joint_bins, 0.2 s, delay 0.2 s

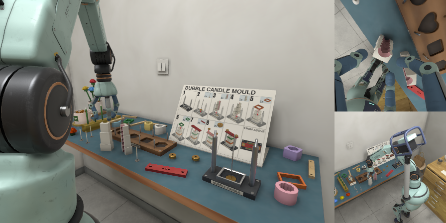R joints -32 26 100 -6 48 106, 418 261 956, 0 0 -100, 33 -94 0, 47, tips 0 -52 146, 18 10 146, -18 10 147. Torso joints 271. Base. Camera -156 -291 1174, 87 41 -26, 42 -91 -2

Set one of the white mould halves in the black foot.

128 133 130 127 122 129 85 128 128 128 128 128 128 128 128 128 128 128 128 128
